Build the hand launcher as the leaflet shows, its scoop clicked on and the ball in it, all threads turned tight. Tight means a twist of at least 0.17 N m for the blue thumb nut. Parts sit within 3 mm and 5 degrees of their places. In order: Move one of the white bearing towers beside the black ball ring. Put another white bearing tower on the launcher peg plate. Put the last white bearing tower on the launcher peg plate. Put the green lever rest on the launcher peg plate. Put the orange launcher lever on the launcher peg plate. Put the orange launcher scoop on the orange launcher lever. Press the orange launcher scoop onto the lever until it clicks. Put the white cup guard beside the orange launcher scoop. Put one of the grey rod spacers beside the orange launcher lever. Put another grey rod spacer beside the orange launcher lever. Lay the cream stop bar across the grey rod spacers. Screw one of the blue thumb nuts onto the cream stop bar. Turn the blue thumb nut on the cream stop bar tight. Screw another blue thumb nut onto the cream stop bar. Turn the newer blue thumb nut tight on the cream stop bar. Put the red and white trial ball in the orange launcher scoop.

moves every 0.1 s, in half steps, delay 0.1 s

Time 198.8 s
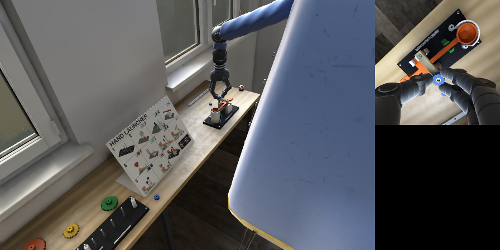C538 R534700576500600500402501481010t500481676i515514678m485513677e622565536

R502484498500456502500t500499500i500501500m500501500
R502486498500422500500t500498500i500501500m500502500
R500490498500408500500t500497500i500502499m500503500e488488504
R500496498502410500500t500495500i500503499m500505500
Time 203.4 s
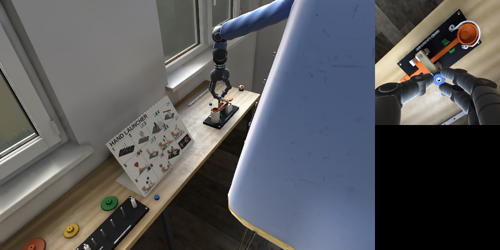C538 R534700577500600500402500480009t500482676i515515677m485514677e623565536

R500492496500496500500t500501500i500499500m500499500
Rt500499500i500501500m500501500
R500490496t500498500i500503500m500503500
R500484496500504500500t500497499i500504499m500504499
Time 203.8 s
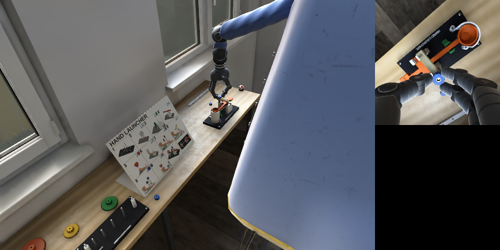C538 R534700576500600500402500478014t500479676i515516678m485515677e623564536

R498478492t500496500i500507500m500506500
R488476474504494500500t500495500m500506501
R475476452506480502500i500506501m500507501
R463480429512464504500t500496501i500505501m500507501
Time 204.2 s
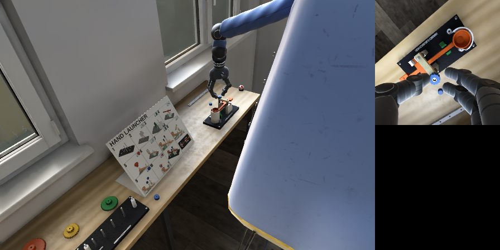C538 R531696573500600502403500475024t500475676i515523678m485521677e624563536

R453486407520450504500t500497500e508498498
R446492397526444504500i500503500
R444496395526442506500t500499500
R446498397526444504500e490508502
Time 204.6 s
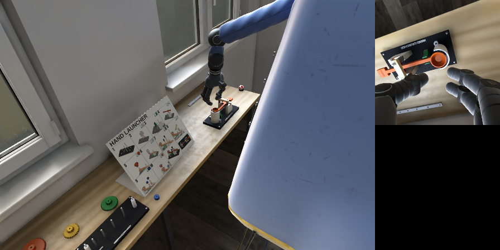C538 R521693553493598517420505441033t500471676i515527678m485527678e626563535

R446496399526444504500
R444496395524442502500
R444498393522442498500
R440496391516442494500e444520509
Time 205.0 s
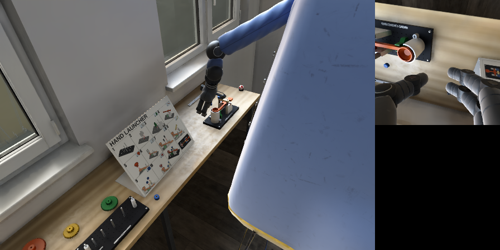C538 R508693531482594530452518414033t500471677i515528678m485527678e621566536

R438498389510440490500e428518509
R438498391508440488500e424522507
R438496389508440488500e418522505
R442496391508440488500e414518503
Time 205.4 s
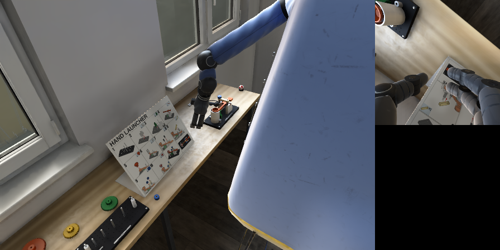C538 R494693507475593528498528404033t500471677i515528678m485527678e605571538

R440498389508440490500e410520499
R440502389508440490500e406522495
R438506391510438490500e400524490
R438512393508440490500e400526484
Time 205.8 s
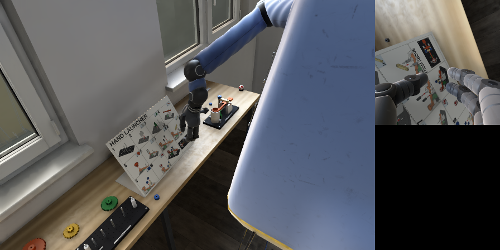C538 R481694482472593522544533416033t500471677i515528678m485527678e582576538

R440518393506440488500e396522480
R442524397504440484500
R442526401500444480500
R442526403498444476500
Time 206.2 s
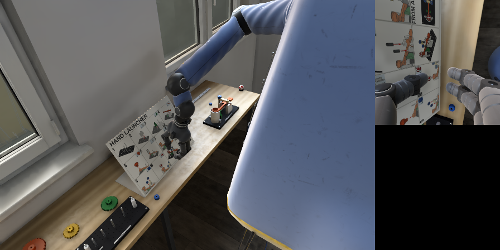C538 R468699460474596513580529447033t500471677i515528678m485527678e556581532

R442524403498444474500e371508450
R445526405498444474500e371506442
R447528405496444474500
R453526417496450480500
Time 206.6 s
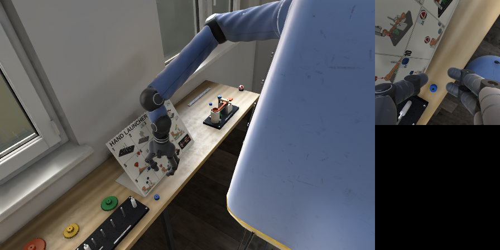C538 R456706438490599503599510487033t500471677i515528678m485527678e527584520

R461522431498458486500
R473522450500472492500
R486522470500484496500
R494514484
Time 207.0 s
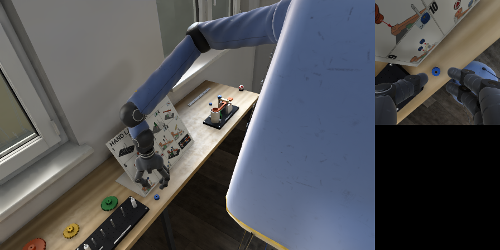C538 R448712425500600501599500514033t500471677i515528678m485527678e508587507

hold
R500498498500500502500
hold
R502500496
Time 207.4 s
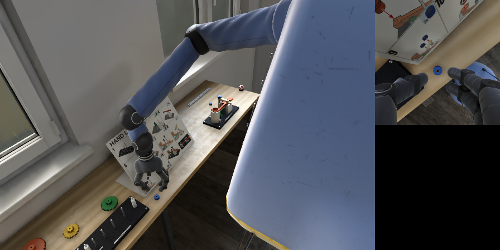C538 R448713424500600500599500516033t500471677i515528678m485527678e506588506

R500520494500500498500
R498540492500500496500
R496548492500500496500
R496544494
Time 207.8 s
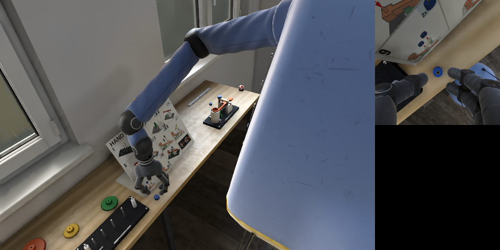C538 R447719423502600500599498516033t500471677i515528678m485527678e506591504

R500532496
R502518498502500500500
R500512498
R500510496t500504500i500496500m500496500
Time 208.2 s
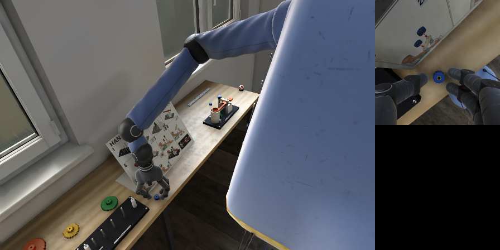C538 R447726423503600501599497516033t500471677i515528678m485527678e505596501

R500508496t500505500i500495500m500495500
R500508498t500505500i500495500m500495500
Rt500505500i500495500m500495500
Rt500504500i500495500m500495500
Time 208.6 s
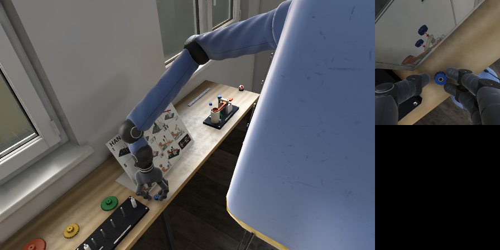C538 R446727423502600501599498516025t500475676i515523678m485523678e505597500

R506508498t500505500i500495500m500495500
Ri500495500m500495500
Rt500505500i500495500m500495500
R506508500500500496500t500505500i500495500m500495500
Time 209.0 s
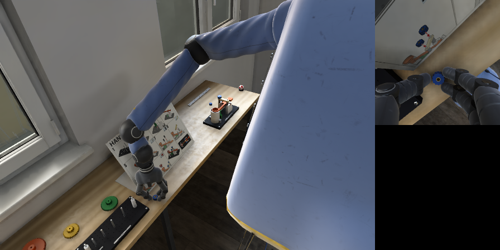C538 R446727423501600501599499516018t500477677i515517678m485517678e505597501

Rt500505500i500495500m500495500
Rt500501500i500495500m500499500
R508500500t500504499i500498499m500498499
R508492500t500508497i500496498m500495498
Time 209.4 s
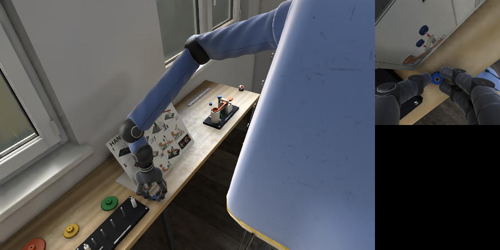C538 R446727423501600500599499516014t500477677i515514679m485514679e506597501

R502480498t500512496i500494497m500493497e492484502
R500474496t500511496
R500482496i500492497m500492497
R500492498
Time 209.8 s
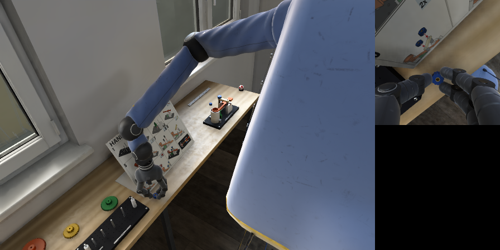C538 R447724423503600500599497516012t500479677i515514678m485514678e505594501

hold
hold
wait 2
R502500496
hold
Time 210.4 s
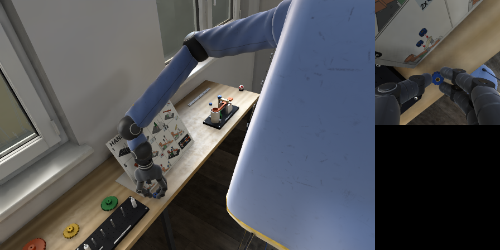C538 R447723423503600500599497516012t500479677i515514678m485514678e504594501

R500500498
hold
hold
hold
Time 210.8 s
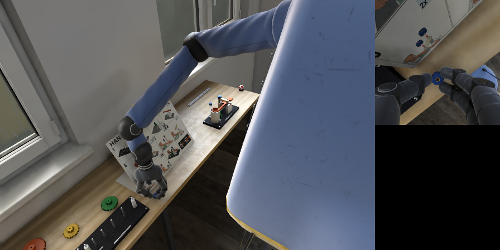C538 R447724423503600500599497516012t500479677i515514678m485514678e504594501

R502490498
R504476502
R510450512502496506500
R520428526502494512500
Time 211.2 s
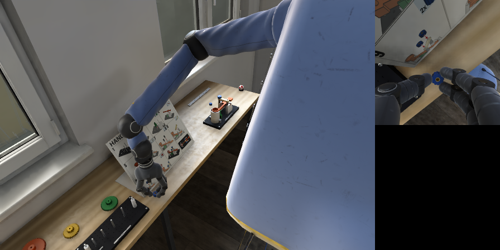C538 R447720424502600501599498516012t500479677i515514678m485514678e505593502

R535416545504492518500
R549420561506490524500
R559440577510490526500
R565464587512492524500e621468570
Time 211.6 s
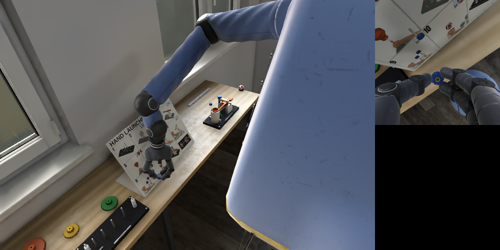C538 R456703436486599504596513523012t500479677i515513678m485514678e518582516

R567480593516492522500e629476564
R569490595518490518500e639486558
R571494595516490510500e635482548
R570492597514492502500e623474538
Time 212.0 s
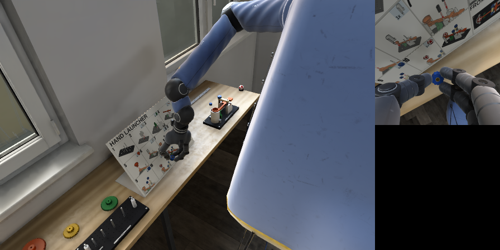C538 R470699457471595514592523532012t500479677i515513678m485514678e546576531

R568490599514494498500e617470532
R570492597512494494500e614470526
R567492595510492494500e614464520
R568492597510492492500
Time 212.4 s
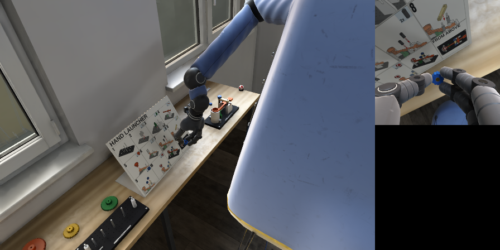C538 R486698480472594521590518539012t500479677i515513678m485514678e571570538

R568490597512492492500
R568490597512494492500
R570492597510494490500e602472500
R568490599510492490500e600470496
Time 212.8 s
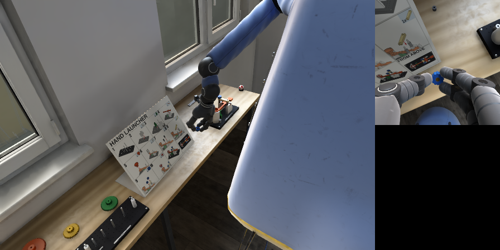C538 R501697502477593527589509546012t500479677i515513678m485514678e594563540

R568490599508492490500e598474490
R568490599506492490500e592474487
R568490597500492486500
R566488597492492484500
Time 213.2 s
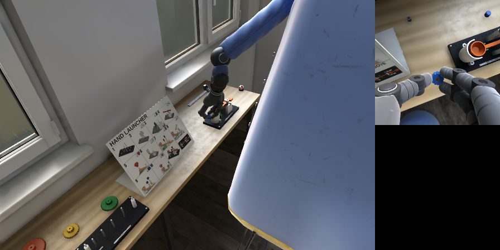C538 R516695525482594529586500552012t500479677i515513678m485514678e615557538

R566490599486492482500
R566490601480492482500e538480489
R566488601476492484500e528478494
R566486601476492486500
